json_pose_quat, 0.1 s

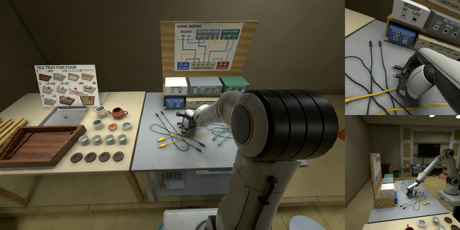R 623 65 -3, 5 30 -95, 99 -17 0, 0, tips 25 51 154, 26 81 157, 9 62 102, -14 57 90, -30 56 81. Base. Head -2 42. Camera 25 153 651, 74 -3 -67, -3 -100 0
{"arm": {"position": [0.623, 0.065, -0.003], "rotation": [0.098, -0.755, -0.638, -0.116], "gripper": 0.000, "thumb": [0.025, 0.051, 0.154], "index": [0.026, 0.081, 0.157], "middle": [0.009, 0.062, 0.102], "ring": [-0.014, 0.057, 0.090], "little": [-0.030, 0.056, 0.081]}, "base": [0.000, 0.000, 0.000], "head": [-0.034, 0.732]}

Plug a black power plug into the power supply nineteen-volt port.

{"arm": {"thumb": [0.025, 0.055, 0.153], "index": [0.027, 0.077, 0.155], "middle": [0.009, 0.062, 0.097], "ring": [-0.014, 0.057, 0.086], "little": [-0.029, 0.057, 0.077]}}
